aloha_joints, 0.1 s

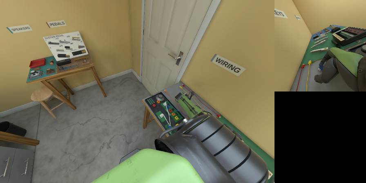R joints 0 43 55 -104 -158, 163 -661 46, -24 -81 -53, -94 33 -8, 20, tips 15 22 125, 15 71 125, 7 44 74, -10 40 66. Torso joints 791. Base. Head -29 52. Camera 116 -37 738, 55 -30 -78, -48 -88 0
[-0.006, 0.753, 0.956, -1.813, -2.757, 0.21, 0.015, 0.022, 0.125, 0.015, 0.071, 0.125, 0.007, 0.044, 0.074, -0.010, 0.040, 0.066, 0.791, 0.000, 0.000, 0.000, -0.500, 0.899]

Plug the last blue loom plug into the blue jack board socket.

[0.013, 0.748, 0.968, -1.834, -2.766, 0.16, 0.015, 0.026, 0.125, 0.015, 0.067, 0.125, 0.007, 0.044, 0.074, -0.010, 0.040, 0.066, 0.791, 0.000, 0.000, 0.000, -0.499, 0.899]
